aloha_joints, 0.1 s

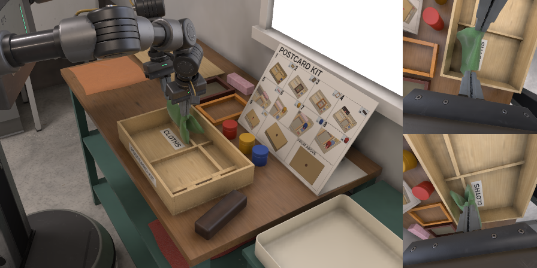R joints 103 8 -120 77 -51 27 48, 591 -52 134, -6 25 -97, -90 -43 -6, 2. L joints 98 15 -105 99 -62 -2 110, 543 47 133, 16 -21 -96, -90 -44 -5, 2. Torso joints 735. Base. Camera 567 -1148 842, 6 81 -59, 100 -7 0
[1.712, 0.258, -1.841, 1.731, -1.087, -0.043, 1.918, 0.02, 1.796, 0.146, -2.101, 1.337, -0.890, 0.470, 0.844, 0.02, 0.735, 0.000, 0.000, 0.000]

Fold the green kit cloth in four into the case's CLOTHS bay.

[1.692, 0.215, -1.868, 1.832, -1.089, -0.167, 2.032, 0.03, 1.781, 0.242, -2.095, 1.538, -0.829, 0.304, 0.904, 0.00, 0.734, 0.000, 0.000, 0.000]
